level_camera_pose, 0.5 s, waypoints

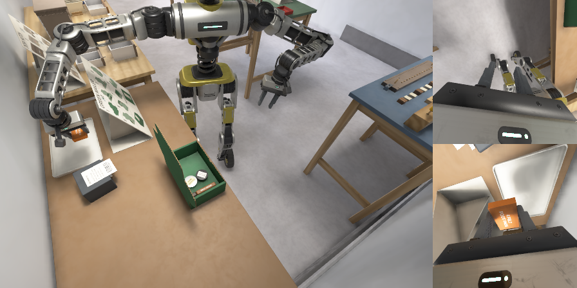R -524 636 543, -12 93 36, -89 6 -45, 50. L 237 615 717, -23 97 -6, -97 -23 9, 41. Base. Camera 806, 2 79 62, 100 -3 0
R369659386488593536411506455050 L559654429477597494403477509041 B500500500

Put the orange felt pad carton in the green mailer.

R399642373479592533430509429037
